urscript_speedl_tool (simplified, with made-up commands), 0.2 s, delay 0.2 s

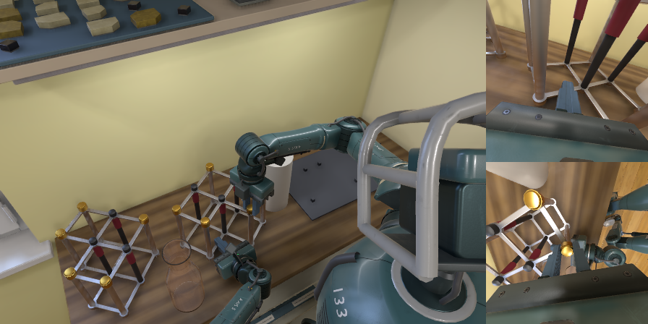R 15 722 583, 0 100 0, 73 0 -68, 23. L -82 880 579, -55 29 79, 82 -1 57, 0. Base. Camera 906, -1 69 73, 100 1 0

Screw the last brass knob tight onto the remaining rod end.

right: speedl(in_tool([0.000, 0.000, 0.000, 0.00, 0.00, 0.00]), a=5)
right: rq_move(171)
left: speedl(in_tool([0.000, 0.000, 0.000, 0.00, 0.00, 0.00]), a=5)
left: rq_move(255)
set_base([0.000, 0.000, 0.00])
